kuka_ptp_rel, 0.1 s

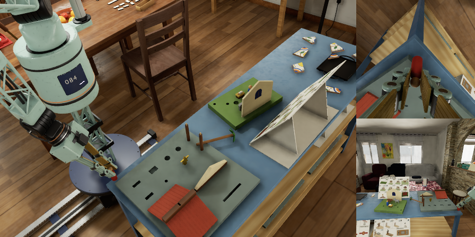R joints 31 60 134 -52 -36 -24, 589 -159 88, 36 32 -88, -66 75 0, 20. Torso joints 355. Camera 1349 -369 1064, -55 43 -72, 70 71 -11

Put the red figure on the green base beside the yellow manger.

PTP_REL {A1 0.01, A2 -0.16, A3 0.08, A4 -0.12, A5 0.06, A6 0.14}
GRIP(0.0)
